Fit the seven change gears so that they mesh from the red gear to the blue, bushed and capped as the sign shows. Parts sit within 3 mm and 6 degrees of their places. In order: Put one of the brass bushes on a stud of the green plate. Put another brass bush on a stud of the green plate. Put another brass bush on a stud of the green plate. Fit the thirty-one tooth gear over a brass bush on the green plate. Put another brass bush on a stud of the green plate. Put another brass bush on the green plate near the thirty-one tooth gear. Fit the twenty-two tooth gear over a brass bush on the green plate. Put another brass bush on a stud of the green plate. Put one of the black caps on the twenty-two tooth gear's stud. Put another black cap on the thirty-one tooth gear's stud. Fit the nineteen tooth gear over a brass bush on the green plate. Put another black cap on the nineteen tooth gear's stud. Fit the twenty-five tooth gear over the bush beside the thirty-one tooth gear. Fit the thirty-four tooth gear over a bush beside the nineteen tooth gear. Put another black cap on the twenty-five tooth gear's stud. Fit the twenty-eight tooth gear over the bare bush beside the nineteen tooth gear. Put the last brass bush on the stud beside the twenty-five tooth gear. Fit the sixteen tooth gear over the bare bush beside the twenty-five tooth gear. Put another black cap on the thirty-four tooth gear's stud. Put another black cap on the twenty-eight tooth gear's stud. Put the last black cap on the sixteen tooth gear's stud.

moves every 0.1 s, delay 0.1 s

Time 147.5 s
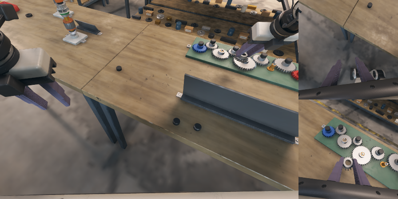C554 R602595371503587550600500493031e622526266 L435584303497598518598500518049e370522258

R554499506500503499500e504502494
R554500505500503500500e502501497
R554499505500504500500
R552502505500504499500
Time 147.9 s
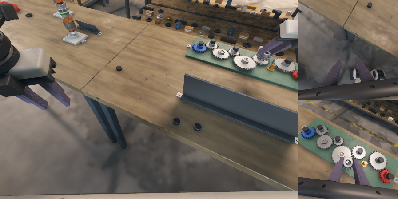C554 R626595373505587549599500488031e623527265 L435584303497598518598500518049e370522258

R547506505501503499500
R535512504501502499500
R519516502
R506514501
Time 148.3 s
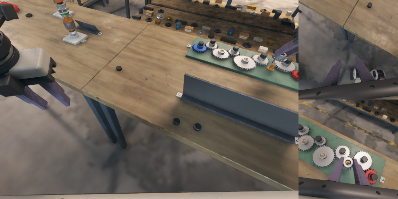C554 R642600375508587549599500485031e621532268 L435584303497598518598500518049e370522258

hold
R499501500
hold
hold
R500505500500500501500
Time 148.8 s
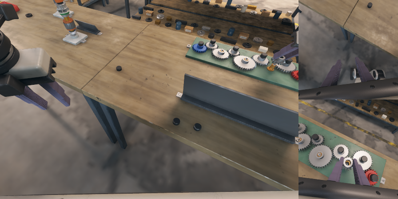C554 R642602375508587549599499485031e621532268 L435584303497598518598500518049e370522258

R500511500
R500514501
R500513500500501500500
R500512500
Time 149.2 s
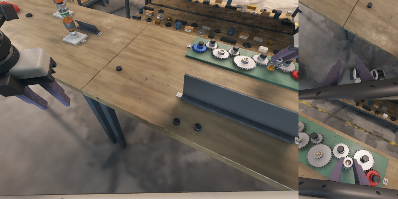C554 R642606375507587549599500485031e620534269 L435584303497598518598500518049e370522258

R500512500
R500510500
R500508500500500500510
R500504500500500500509
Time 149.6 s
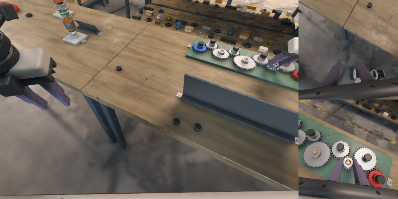C554 R642612375507587549599500485031e620537270 L435584303497598518598500518049e370522258

hold
hold
hold
hold
